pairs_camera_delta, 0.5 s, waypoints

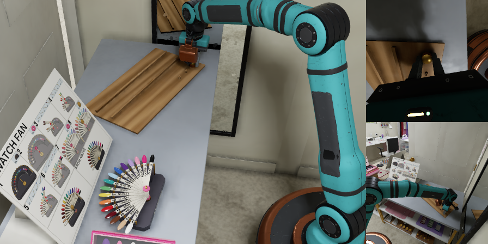R 40 -237 1703, -3 75 66, 96 20 -17, 25. Camera 1729, 3 -75 -66

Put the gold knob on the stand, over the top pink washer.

position x=+2 y=-38 z=-47 rotation rx=-0.1 ry=+0.2 rz=-0.3 grip=-25
